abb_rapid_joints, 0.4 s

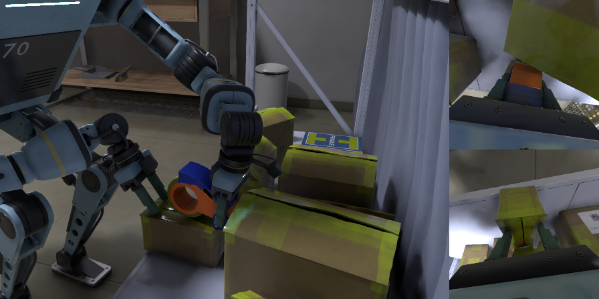R joints 51 3 -68 100 -14 -82 53, 398 72 419, 49 14 -86, -27 96 0, 54. L joints 92 11 -67 61 57 -88 -130, 576 87 434, -15 -2 -99, 11 -99 1, 58. Torso joints 165. Base. Camera 917 -536 899, -44 80 -40, 88 48 0
T_ROB_R: MoveAbsJ [51.4,3.1,-67.7,99.6,-13.8,-81.7,53.1], vmax, fine, tool0;
T_ROB_R: g_MoveTo 54.0;
T_ROB_L: MoveAbsJ [92.2,11.0,-66.7,61.4,57.2,-88.2,-129.5], vmax, fine, tool0;
T_ROB_L: g_MoveTo 57.6;
Set_torso [165.1];
Set_base [0.0,0.0,0.0];

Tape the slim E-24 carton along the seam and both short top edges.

T_ROB_R: MoveAbsJ [51.9,15.1,-67.3,113.8,-6.2,-79.0,43.3], vmax, fine, tool0;
T_ROB_R: g_MoveTo 30.0;
T_ROB_L: MoveAbsJ [91.8,10.8,-66.9,60.6,57.3,-87.8,-129.9], vmax, fine, tool0;
T_ROB_L: g_MoveTo 48.1;
Set_base [0.0,-0.1,0.0];
